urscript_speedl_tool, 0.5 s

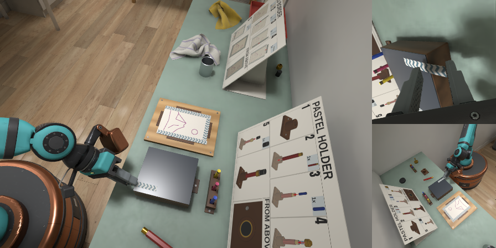R -110 603 196, 69 70 -16, -69 71 16, 32. Camera 662, 8 83 55, 100 -9 0

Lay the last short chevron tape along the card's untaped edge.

speedl(in_tool([0.000, -0.014, -0.017, 0.00, 0.00, 0.00]), a=5)
rq_move(181)
